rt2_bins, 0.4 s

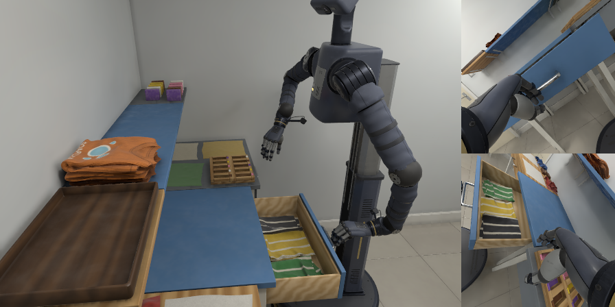R 259 -146 929, 9 1 -100, 56 83 6, 80, tips 15 -1 125, 21 94 126, 4 94 125, -13 95 122, -27 92 108. L 48 202 697, 59 -4 -81, -81 5 -59, 6, tips 15 -36 125, 21 -58 125, 4 -56 124, -13 -59 121, -28 -61 109. Base. Camera 468 1232 1556, 0 -91 -41, -100 1 -2

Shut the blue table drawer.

0 128 128 128 128 128 128 43 128 128 128 128 128 128 128 128 128 128 128 128 128 128 128 147 130 128 128 126 131 232 128 128 128 128 128 128 128 127 128 128 128 128 128 128 128 128 128 128
